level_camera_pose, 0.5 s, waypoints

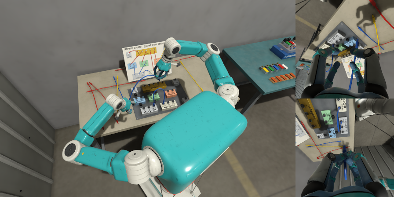R 71 703 717, -27 96 -7, -53 -21 -82, 1, tips 0 -3 120, 6 0 123, 0 12 121, -12 0 121. L -111 851 605, 26 84 48, -90 39 -19, 40, tips 0 26 123, 26 0 123, 0 -27 123, -27 0 123. Base. Camera 1075, 1 79 62, 100 -1 0
R518676429473596493447479418001t500500500i500500500m500500500r500500500 L472713401526584548410539481040t500500500i500500500m500500500r500500500 B500500500

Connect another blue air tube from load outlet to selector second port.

R518675429472596493447479418000t500515489i472500477m500477484r524500484 L472713401526584548410539481039m500501500 B500500503
